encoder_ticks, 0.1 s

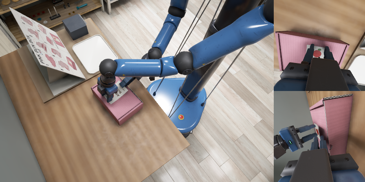R joints -31 -13 104 -48 -32 143, 522 -53 993, 93 10 -34, -34 -4 -94, 8. L joints -28 37 60 -6 -90 33, 623 -44 987, 17 2 -98, 11 -99 0, 36. Torso joints 801. Base. Camera 743 372 1866, -27 -36 -89, -83 56 2
1696,1901,3226,1497,1686,3672,8,1735,2475,2736,1985,1029,2427,36,801,0,0,2048

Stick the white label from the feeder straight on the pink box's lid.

1700,1895,3235,1507,1686,3661,15,1736,2473,2731,1986,1035,2427,36,800,0,0,2048
